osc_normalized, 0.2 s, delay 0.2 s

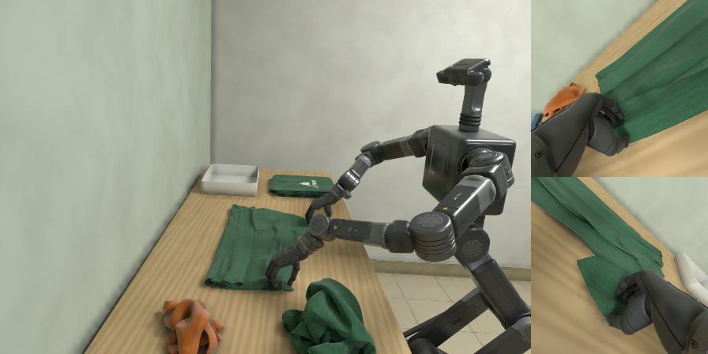R 443 -204 16, 3 0 -100, 100 0 3, 34, tips 15 23 124, 21 71 125, 4 72 125, -13 71 122, -28 73 110. L 589 252 16, 2 0 -100, -100 0 -2, 30, tips 15 -26 124, 21 -70 125, 4 -70 125, -13 -68 122, -28 -70 109. Base. Camera 625 1339 678, 3 -96 -29, -100 -5 5

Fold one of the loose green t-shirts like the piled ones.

[0.002, 0.000, -0.001, 0.000, 0.000, 0.000, 1.00, 0.005, 0.061, -0.024, 0.000, -0.037, -0.007, 0.000, -0.022, -0.007, 0.000, -0.008, 0.000, 0.006, -0.007, 0.000, 0.002, 0.000, -0.002, 0.000, 0.000, 0.000, 1.00, 0.004, -0.053, -0.018, 0.000, 0.032, -0.010, 0.000, 0.014, -0.004, 0.000, 0.014, 0.000, 0.000, 0.015, 0.000, 0.000, 0.000, 0.000]
